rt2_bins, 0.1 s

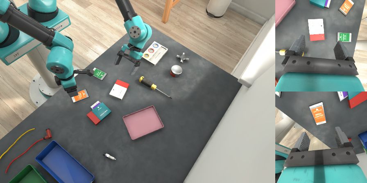R 628 -123 922, 0 0 -100, 88 -48 0, 76. L 736 122 922, 4 -66 -75, -100 -7 0, 87. Camera 1104 -303 1708, -26 40 -88, 76 64 7

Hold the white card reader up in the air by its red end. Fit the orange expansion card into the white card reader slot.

0 128 130 117 128 127 136 49 130 125 122 123 127 141 19
